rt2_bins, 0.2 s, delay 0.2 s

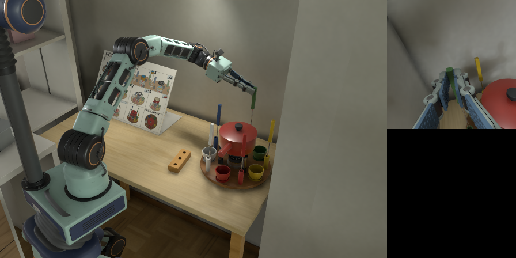R 697 -135 297, 19 -93 -31, -98 -20 0, 11. Base. Camera -423 -888 997, 61 57 -56, 69 -72 1

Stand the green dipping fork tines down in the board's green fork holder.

0 128 127 124 128 128 128 255 128 128 128
